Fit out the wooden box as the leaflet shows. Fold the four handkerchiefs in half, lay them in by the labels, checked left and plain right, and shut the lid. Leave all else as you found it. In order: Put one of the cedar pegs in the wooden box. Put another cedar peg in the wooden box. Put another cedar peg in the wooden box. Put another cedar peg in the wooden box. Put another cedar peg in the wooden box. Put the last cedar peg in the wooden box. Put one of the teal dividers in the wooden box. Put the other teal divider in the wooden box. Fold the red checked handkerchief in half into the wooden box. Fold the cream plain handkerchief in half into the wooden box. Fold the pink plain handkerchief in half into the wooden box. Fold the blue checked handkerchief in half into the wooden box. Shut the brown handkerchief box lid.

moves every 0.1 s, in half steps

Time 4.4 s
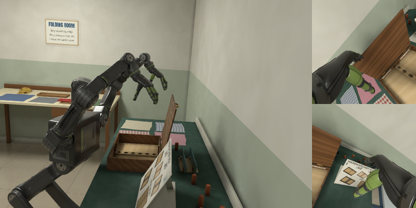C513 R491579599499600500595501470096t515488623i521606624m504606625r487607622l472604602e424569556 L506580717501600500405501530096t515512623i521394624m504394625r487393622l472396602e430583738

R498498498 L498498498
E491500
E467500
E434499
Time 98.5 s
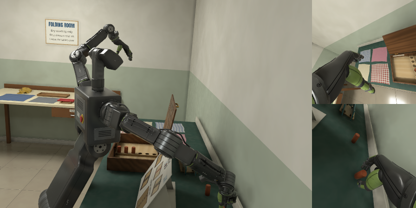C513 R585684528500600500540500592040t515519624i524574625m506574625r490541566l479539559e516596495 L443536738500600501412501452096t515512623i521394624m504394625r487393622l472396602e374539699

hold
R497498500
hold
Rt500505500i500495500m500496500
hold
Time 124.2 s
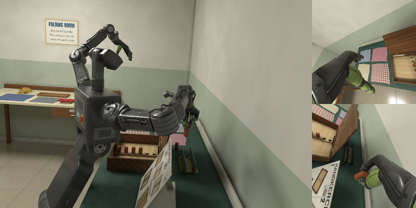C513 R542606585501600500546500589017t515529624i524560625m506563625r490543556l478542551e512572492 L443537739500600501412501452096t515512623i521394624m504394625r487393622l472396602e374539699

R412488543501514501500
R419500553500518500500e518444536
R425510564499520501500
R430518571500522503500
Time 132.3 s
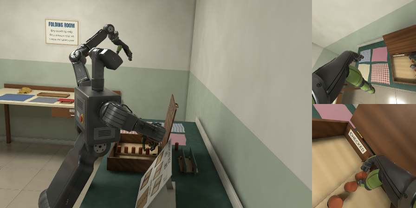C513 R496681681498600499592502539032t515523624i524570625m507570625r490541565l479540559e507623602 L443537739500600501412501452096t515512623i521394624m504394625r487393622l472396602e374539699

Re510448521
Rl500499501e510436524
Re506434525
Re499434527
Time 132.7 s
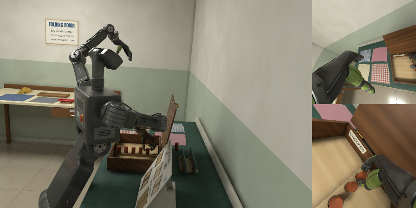C513 R497681682499600499592501539032t515523624i524570625m507570625r490541566l479539560e510611606 L443537739500600501412501452096t515512623i521394624m504394625r487393622l472396602e374539699

Re494434527
Re487440529
R498498496
hold
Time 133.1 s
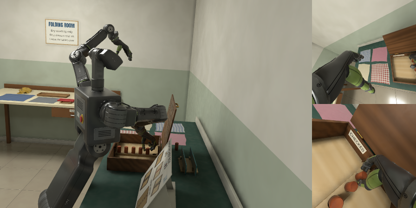C513 R496681681499600499592501539032t515523624i524570625m507570625r490541566l479539560e509599611 L443537739500600501412501452096t515512623i521394624m504394625r487393622l472396602e374539698

hold
hold
R500472497e506502494
R498442496e515500487
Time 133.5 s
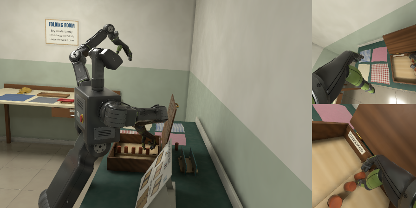C513 R496677681498600499592502539032t515523624i524570625m507570625r490541566l479539560e510599610 L443537739500600501412501452096t515512623i521394624m504394625r487393622l472396602e374538699

R497418492500496500500e525502477
R495404487500492500500e528504474
R494396478501488499500e530506468
R494398469501484499500e529492472
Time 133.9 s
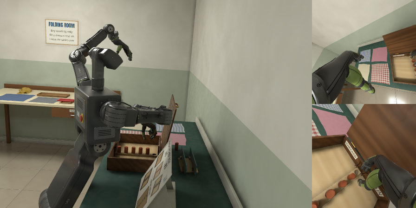C513 R495657678499600500589501546032t515523624i524570625m507570625r490541566l479539560e516600604 L443537739500600501412501452096t515512623i521394624m504394625r487393622l472396602e374538699

R492400462500480497500e533474468
R492404456500476497500e535448467
R497414445501476499500e539442457
R503426433500476500500e541450445
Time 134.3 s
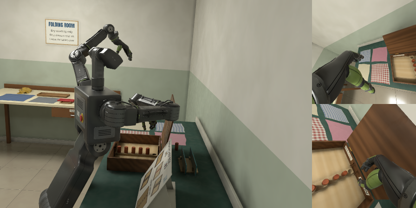C513 R495638668500600501580499560032t515523624i524570625m507570625r490541566l479539560e524590595 L443537739500600501412501452096t515512623i521394624m504394625r487393622l472396602e374538699

R508438419500478500500e541462434
R512444412500478500500
R515450406499478501500
R516452405497478500500
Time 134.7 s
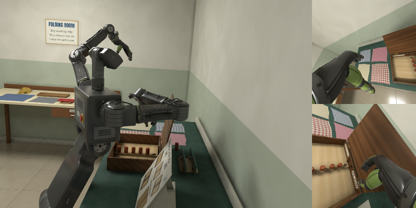C513 R498626650500600501569499572032t515523624i524570625m507570625r490541566l479539560e533584578 L443537739500600501412501452096t515512623i521394624m504394625r487393622l472396602e374538699

R515452403497478500500
R513452405499478501500
R515452406500478500500
R515452406500476500500
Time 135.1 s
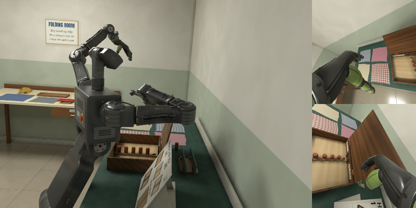C513 R501616630501600501556499583032t515523624i524570625m507570625r490541566l479539560e538581555 L443537739500600501412501452096t515512623i521394624m504394625r487393622l472396602e374538699

R516452405497476500500
R516452405497478500500
R519458405499478501500
R522468402499476501500
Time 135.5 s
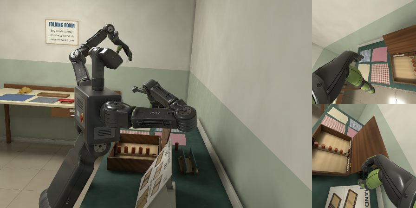C513 R505607610501600500541499591032t515523624i524570625m507570625r490541566l479539560e536580528 L443537739500600501412501452096t515512623i521394624m504394625r487393622l472396602e374539699

R527480399499474501500
R530488399500472500500
R533492399500472500500
R534494400499472501500
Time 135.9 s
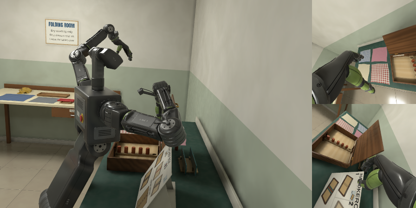C513 R512605588500600501522499598032t515523624i524570625m507570625r490541566l479539560e520585498 L443537739500600501412501452096t515512623i521394624m504394625r487393622l472396602e374539699

R534494400497472500500
R533494399499472499500
R533494399499472499500e407496439
R534496400499470499500
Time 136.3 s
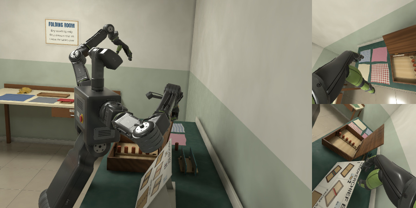C513 R519604567500600500501500600032t515523624i524570625m507570625r490541566l479539560e498584480 L443537738500600501412501452096t515512623i521394624m504394625r487393622l472396602e374539699

R534496400500470500500
R533496404500472500500
R526498423499478499500
R517498447497484500500
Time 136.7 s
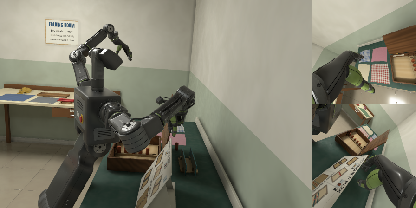C513 R525603548500600501484499599032t515523624i524570625m507570625r490541566l479539560e486583475 L443536738500600501412501452096t515512623i521394624m504394625r487393622l472396602e374539699

R509498473
hold
R501498501499498499500
hold
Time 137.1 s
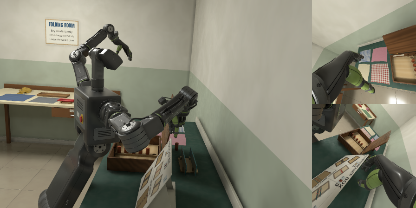C513 R526603546500600500481500598032t515523624i524570625m507570625r490541566l479539560e486583475 L443536738500600501412501452096t515512623i521394624m504394625r487393622l472396602e374539699

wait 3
R499500501
hold
R499500501
hold
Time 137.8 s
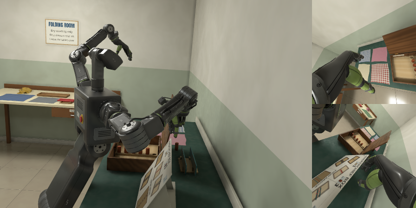C513 R526603547500600500481500598032t515523624i524570625m507570625r490541566l479539560e486583475 L443536738500600501412501452096t515512623i521394624m504394625r487393622l472396602e374539699

hold
hold
B501504498
B503511493
R499498504 B505519488
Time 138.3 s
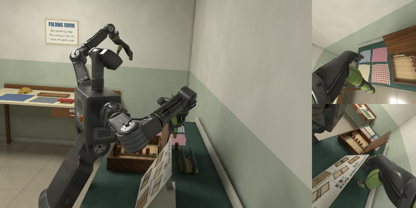C513 R525603547500600501482499598032t515523624i524570625m507570625r490541566l479539560e485583476 L445536739500600501412501453096t515512623i521394624m504394625r487393622l472396602e375539701

B507527483
B508534479
B510541474
B512546471
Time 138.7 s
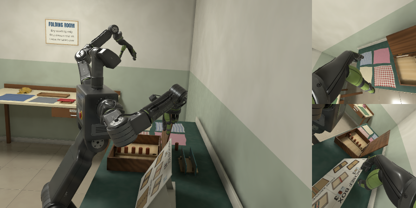C513 R517603557501600500489500599032t515523624i524570625m507570625r490541566l479539560e474583487 L450536755501600501409501459096t515512623i521394624m504394625r487393622l472396602e378539718

B514551467
B515556465
B516559463
B517561461
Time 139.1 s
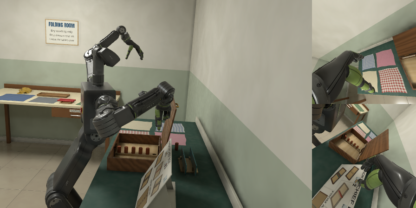C513 R508603572501600500499500600032t515523624i524570625m507570625r490541566l479539560e457583506 L462536775501600501405501469096t515512623i521394624m504394625r487393622l472396602e386539746

B518562460
B518563460
B517563460
R503500499 B517561461
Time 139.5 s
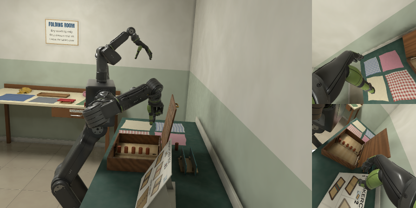C513 R499603590500600500512500599032t515523624i524570625m507570625r490541566l479539560e441583530 L478537798501600501402501481096t515512623i521394624m504394625r487393622l472396602e399539777

B516558463
B515555465
B513551468
B512546471
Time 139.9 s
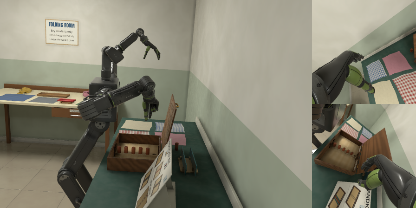C513 R493603606501600500522500598032t515523624i524570625m507570625r490541566l479539560e429583553 L494537815501600500400501491096t515512623i521394624m504394625r487393622l472396602e414539803

B511539475
B509533479
B506526484
B504518488
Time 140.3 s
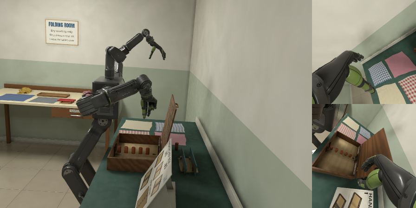C513 R491603616500600500527500596032t515523624i524570625m507570625r490541566l479539560e422583568 L504537824501600500400501497096t515512623i521394624m504394625r487393622l472396602e424539818

B503510493
hold
hold
hold
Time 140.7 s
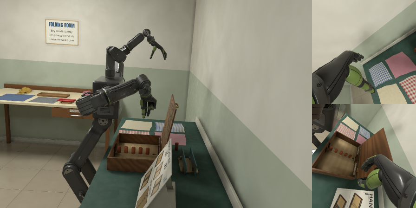C513 R491603616500600500528500596032t515523624i524570625m507570625r490541566l479539560e422583571 L505536824501600501400501498096t515512623i521394624m504394625r487393622l472396602e426539821

hold
hold
hold
hold
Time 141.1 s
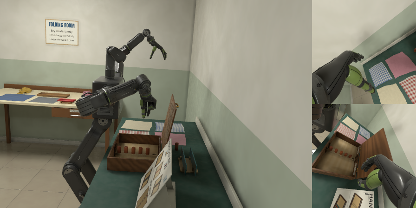C513 R491603616500600500528500596032t515523624i524570625m507570625r490541566l479539560e422583570 L505537824501600501400501498096t515512623i521394624m504394625r487393622l472396602e426539821

hold
hold
hold
hold
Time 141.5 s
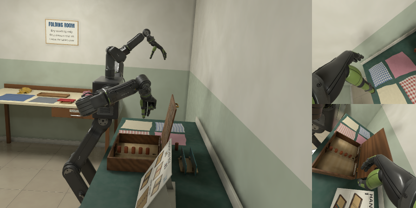C513 R491603616500600500528500596032t515523624i524570625m507570625r490541566l479539560e422583570 L505536824501600501400501498096t515512623i521394624m504394625r487393622l472396602e426539821

Li501500500m501500500r500516501l500505502
Li502500500r500543492l502529507
Li502500500m502500500r502562465l506558491
Lr503548448l507558463
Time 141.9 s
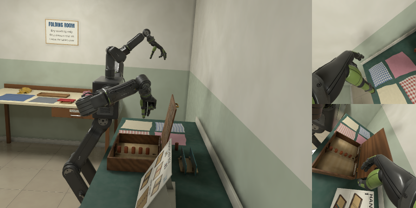C513 R491603616500600500528500596032t515523624i524570625m507570625r490541566l479539560e422583570 L505537824501600501400501498096t515512623i523395624m506394625r488450601l475443603e426539821

Ll505532455
Lr501503480l501507470
Lr500500495l500500490
Lr500499496l500500495
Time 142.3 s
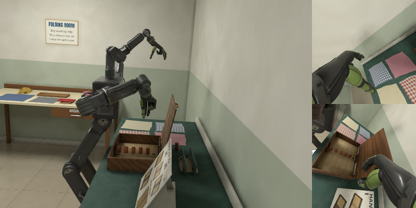C513 R491603616500600500528500596032t515523624i524570625m507570625r490541566l479539560e422583570 L505536824501600501400501498096t515512623i523394624m506394625r490460569l479462563e426539821

L499502502r500500498l501500498
L499508510500502500500r500500498l501500498
L498520522r500500499l500500498
L496534534499506502500e492520514
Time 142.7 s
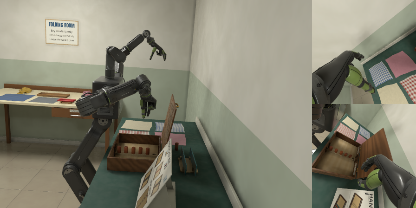C513 R491603616500600500528500596032t515523624i524570625m507570625r490541566l479539560e422583570 L505540827501600501400501499096t515512623i523394624m506394625r490460567l479461560e426541822

L496550543499508502500e489526518
L498564549499510502500e489538524
L500580552499514504500e490546528
L503596553499518504500e492552529
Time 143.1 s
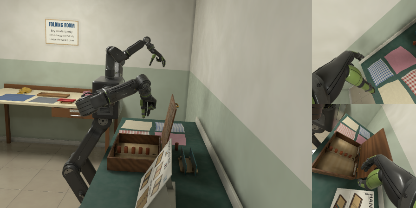C513 R491603616501600500528500596032t515523624i524570625m507570625r490541566l479539560e422583570 L504555838498600500400498509096t515512623i523394624m506394625r490460566l479461560e423548827

L507612548497522503500e495564532
L512626537497528503500e501572532
L519636522498534501500e504574528
L527644506498538501500e514578525
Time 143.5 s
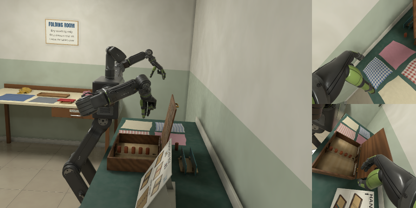C513 R491603616500600500528500596032t515523624i524570625m507570625r490541566l479539560e422583570 L508583845496600498405497530096t515512623i523394624m506394625r490460566l479461560e423563834

L535648487498540499500e521582523
L540646470499544498500e526584518
L544634455500546494500e536574512
L550620444501546490500e540568507
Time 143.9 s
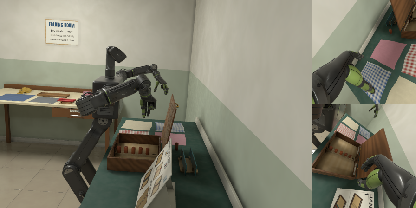C513 R491603616500600500528500596032t515523624i524570625m507570625r490541566l479539560e422583570 L517614838498600499420500560096t515512623i523394624m506394625r490460566l479461560e429580838

L552606436501544488500e543566504
Re498494501 L554592428504544487500e549554497
L554580420504546485500e554546495
L554566416505546483500e557536491
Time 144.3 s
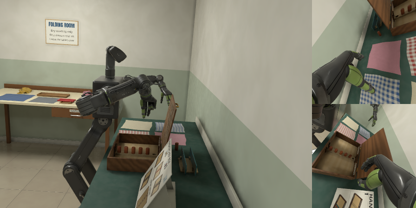C513 R491603616500600500528500596032t515523624i524570625m507570625r490541566l479539560e422583570 L529634822508600500445505583096t515512623i523394624m506394625r490460566l479461560e440593837

L548558414506544485500e553528488
L543546417509540484500e549520487
L535538421508538486500e546518486
L528530431508534488500e541510487
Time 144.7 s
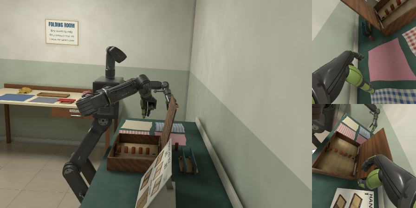C513 R491603616500600500528500596032t515523624i524570625m507570625r490541566l479539560e422583570 L539644805519598502473503596096t515512623i523394624m506394625r490460566l479461560e452598834

L525522441508530488500e537504488
L518516451505524489500e528504489
L513512462505518491500e521502492
L507508475504512495500e516498494
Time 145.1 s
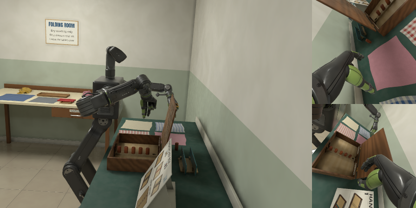C513 R491603616500600500528500596032t515523624i524570625m507570625r490541566l479539560e422583570 L544648795527596503489500599096t515512623i523394624m506394625r490460566l479461560e458599832

L502502486501506496500
hold
hold
hold
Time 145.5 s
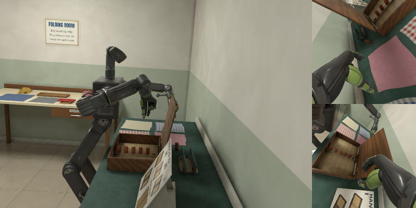C513 R491603616500600500528500596032t515523624i524570625m507570625r490541566l479539560e422583570 L544648794528596503491500600096t515512623i523394624m506394625r490460566l479461560e459599832

hold
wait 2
L498496501
L496496501
hold
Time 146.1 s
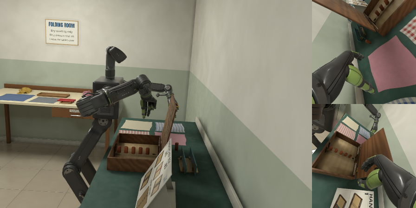C513 R491603616500600500528500596032t515523624i524570625m507570625r490541566l479539560e422583570 L544648794528596503491500600096t515512623i523394624m506394625r490460566l479461560e459599832

hold
L500502485501508498500t500498501i500503501m500502500
L503508468499516496500t500488501i500515501m500512500
L506512452498524493500t500489501m500512500
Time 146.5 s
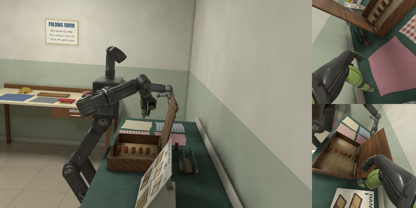C513 R491603616500600500528500596032t515523624i524570625m507570625r490541566l479539560e422583570 L545649790530595500499500600087t515505624i523405626m506401625r490460566l479461560e461600831

L508514442498528491500t500487501i501511500m500512500
L510516438498530491500t500488500i501510500m500512500
L507516440496530491500t500488500i500511500m500512500
L507516440496530491500t500489500i500511500m500512500
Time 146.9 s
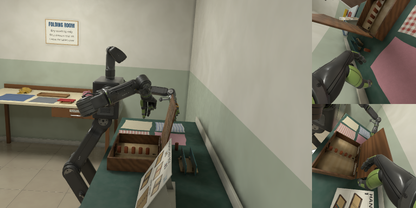C513 R491603616500600500528500596032t515523624i524570625m507570625r490541566l479539560e422583570 L547653776535593491521502598058t515490625i524418626m506416625r490460566l479461560e468604827

L507516440498530491500t500497500i500501500m500502500
L507516440498528491500t501482498i499507499m500508498r500499498l500499498e537514473
L507518440498526491500t500497500i500503500m500504500r500500499l501500500e535512473
L505518439498526491500t500498500
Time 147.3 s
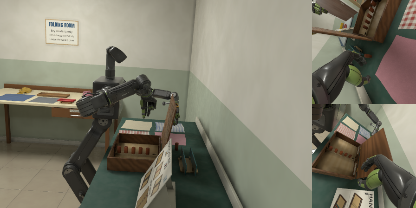C513 R491603616500600500528500596032t515523624i524570625m507570625r490541566l479539560e422583570 L549657762538591483541500591042t516480624i523424625m506423625r490460565l479461559e475607821

L503518440498524493500r500500501l500500501
L498518441497520495500
L496518441497518495500
L496518441497518495500
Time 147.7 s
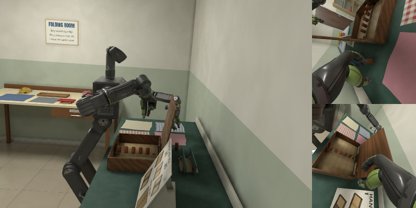C513 R491603616500600500528500596032t515523624i524570625m507570625r490541566l479539560e422583570 L549661749538589475555500584044t515483624i524424626m506423625r490460566l478461559e481612815

L496518441497516497500
L494520440497516497500e526512466
L494520440497516497500
L495518438497516497500
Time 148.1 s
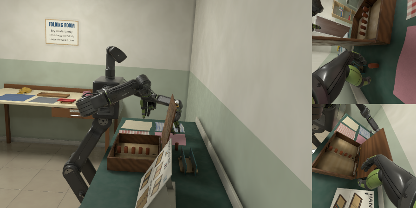C513 R491603616500600500528500596032t515523624i524570625m507570625r490541566l479539560e422583570 L549666735537588469564500576044t515483624i524424626m506423625r490460566l478461559e487615807

L494518442499516498500
L496514455499512498500
L498508470499508498500
L496504486
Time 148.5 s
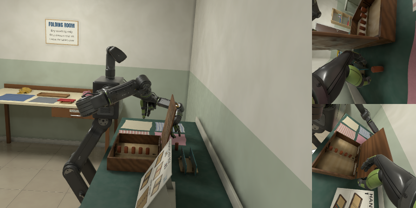C513 R491603616500600500528500596032t515523624i524570625m507570625r490541566l479539560e422583570 L548669726535587465571500571044t515483624i524424626m506423625r490460566l478461559e491618800

L497500497
hold
hold
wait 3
L499496504
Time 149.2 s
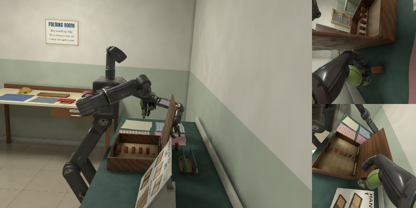C513 R491603616500600500528500596032t515523624i524570625m507570625r490541566l479539560e422583570 L548669726535587465571500571044t515483624i524424626m506423625r490460566l478461559e491618800

hold
hold
hold
L498508499t500496500i500502500m500502500
L496520499t500490499i500505499m500505499r500500498l501500499
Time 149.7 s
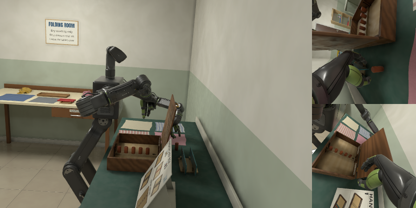C513 R491603616500600500528500596032t515523624i524570625m507570625r490541566l479539560e422583570 L549670726535587465570500571043t515482625i524424626m506424625r490460566l478461559e491618800

L497530497t500495499i500503499m500502499r500500499l501500500
L497534495t500502500i500499500m501500500r500500501
L500536494i500498501m500499501r500500501l500500501e504512487
L502536494e504510485
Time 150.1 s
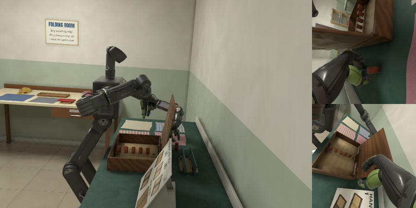C513 R491603616500600500528500596032t515523624i524570625m507570625r490541566l479539560e422583570 L548677724535587465571500571039t515479624i524426625m507426625r490460566l479461559e491622797

L503528497
L502518499
L500510500
hold
